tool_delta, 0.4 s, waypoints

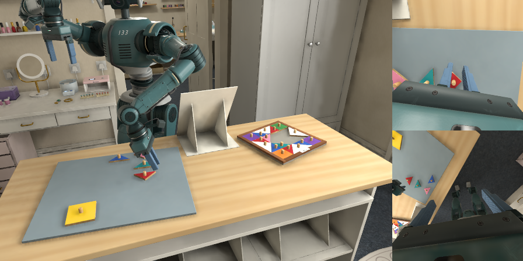R -518 208 1068, 0 100 0, -86 0 51, 110. L -167 549 838, 34 94 -1, -3 0 -100, 24. Base. Camera 613, -2 45 89, 100 4 0

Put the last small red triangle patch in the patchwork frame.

R500500500 L457501488503509494500 B500500500
